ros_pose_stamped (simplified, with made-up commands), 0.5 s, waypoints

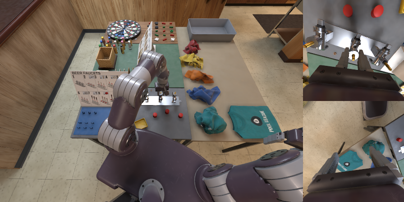R 323 -433 360, 0 0 -100, 0 100 0, 94. L 509 183 117, 1 0 -100, -54 84 0, 29. Base. Head 25 60. Camera 3 27 918, 45 21 -87, 42 -91 0
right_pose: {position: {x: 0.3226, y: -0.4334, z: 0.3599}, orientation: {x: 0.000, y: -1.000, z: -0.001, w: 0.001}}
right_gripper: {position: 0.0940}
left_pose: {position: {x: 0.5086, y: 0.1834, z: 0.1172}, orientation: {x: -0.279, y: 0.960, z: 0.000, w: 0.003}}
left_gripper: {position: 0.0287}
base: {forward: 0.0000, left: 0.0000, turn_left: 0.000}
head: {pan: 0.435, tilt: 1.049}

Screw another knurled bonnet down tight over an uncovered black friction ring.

right_pose: {position: {x: 0.3227, y: -0.4335, z: 0.3597}, orientation: {x: 0.000, y: -1.000, z: 0.000, w: 0.000}}
left_pose: {position: {x: 0.5080, y: 0.1839, z: 0.1144}, orientation: {x: -0.035, y: 0.999, z: -0.001, w: 0.003}}
left_gripper: {position: 0.0237}
base: {forward: -0.0001, left: -0.0001, turn_left: 0.000}
